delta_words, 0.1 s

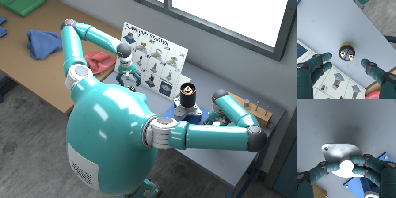R 223 1397 931, 0 100 0, -98 0 -18, 19, tips 0 -20 129, 12 16 131, -12 17 131. L -202 1344 1205, 0 100 1, -100 0 -3, 62, tips 0 40 146, 12 -39 147, -12 -39 147. Base. Camera 1465, -6 78 63, 100 8 0

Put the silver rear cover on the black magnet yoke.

R left 6 up 49 away 7 cw 1 close 15t500506497i500493497m500493497 L right 0 open 1t500500500i500500500m500499500 B500500500
